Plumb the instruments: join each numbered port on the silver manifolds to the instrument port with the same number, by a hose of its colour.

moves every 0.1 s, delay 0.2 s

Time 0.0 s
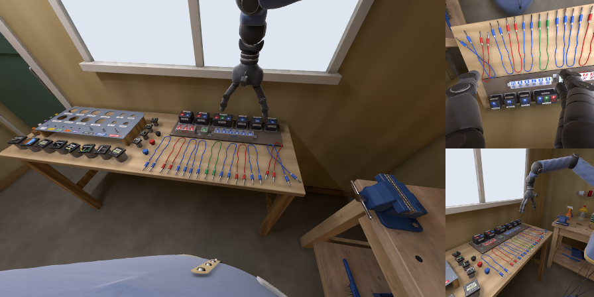C546 R524580390500600500406500534152t500408677i515590678m485590678e605468319 E519546

R499499499
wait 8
R498499498t500501500i500499500m500499500
R501500488500497500500t500509500i500491500m500491500
R504502476500494500500t500512500i500488500m500488500
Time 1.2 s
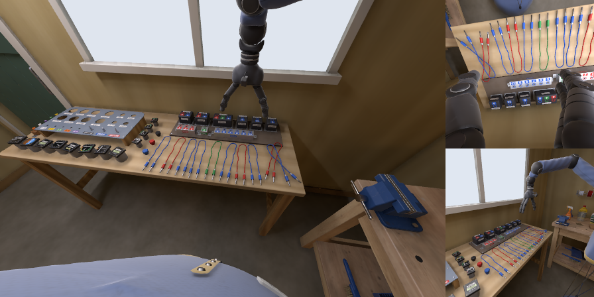C546 R524580390500600500406500534152t500408677i515590678m485590678e605468319 E519546

R509503460500490500500t500511499i500489499m500489499
R511505449500487500500t500508499i500490499m500490499e528495481
R512506444500486500500t500506500i500489500m500489500e529495479
R511506444499486500500t500506500i500488500m500488500e528497479
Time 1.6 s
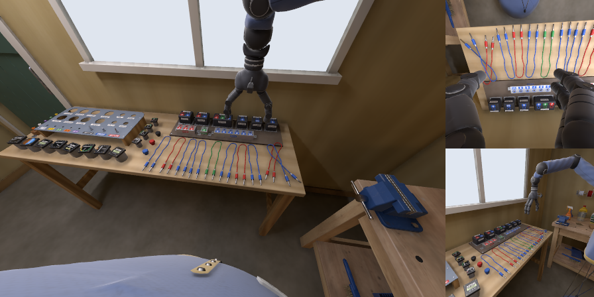C546 R527581378500600501403500523132t500422677i515576678m485576678e611467315 E519546

R511506445499486500500t500506500i500488500m500488500
R512506445499486500500t500507500i500488500m500488500
R512506444499486499500t500508500i500488500m500488500e525499480
R512506446498486499500t500509500i500488500m500488500e522498480
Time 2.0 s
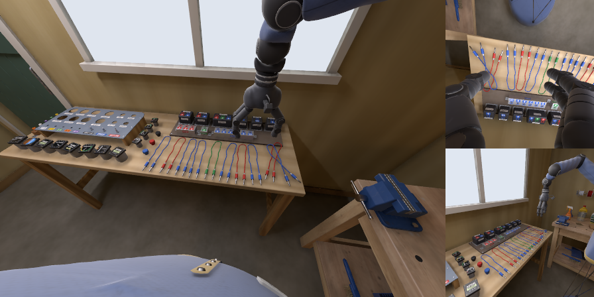C546 R532584355500600502400500503110t500430677i515562678m485562678e623465306 E519546

R508504458498489500500t500509500i500488497m500488497e518500484
R505503472499493500500t500509500i500488491m500488491
R501501486t500510500i500487484m500487484
R499500495499499500500t500510500i500488486m500488486
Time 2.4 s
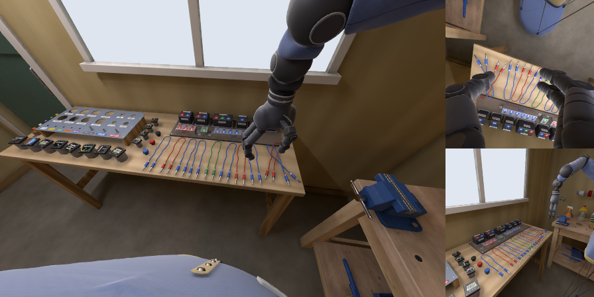C546 R537587336500600501401500485083t500440677i515546676m485546676e632464298 E519546

Rt500511494i500489491m500489491
Rt500512488i500490497m500490497
Rt500512484i500488499m500488499
Rt500512488i500490500m500490500
